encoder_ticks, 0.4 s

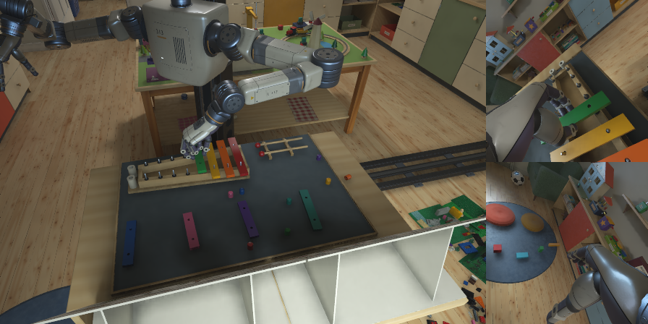R joints 69 62 -39 113 -113 96 -142, 536 -321 251, 0 0 -100, 100 0 0, 96, tips 15 -12 123, 21 106 124, 4 106 125, -13 107 122, -28 104 102. L joints 46 88 -51 128 92 -50 -10, 416 288 92, 0 0 -100, -68 74 0, 20, tips 15 -29 124, 24 -64 125, 6 -64 125, -11 -43 56, -22 -42 51. Torso joints 596. Base. Camera 1007 771 720, -66 -36 -66, -48 88 0
2828,2749,1610,3330,757,3140,432,96,15,-12,123,21,106,124,4,106,125,-13,107,122,-28,104,102,2569,3052,1466,3509,3091,1481,1933,20,15,-29,124,24,-64,125,6,-64,125,-11,-43,56,-22,-42,51,596,0,0,2048

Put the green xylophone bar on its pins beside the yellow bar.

2828,2749,1610,3330,757,3140,432,96,15,-12,123,21,106,124,4,106,125,-13,107,122,-28,104,102,2564,3051,1463,3492,3125,1490,1895,6,18,-54,115,22,-50,120,5,-52,120,-11,-43,56,-22,-41,51,596,0,0,2048
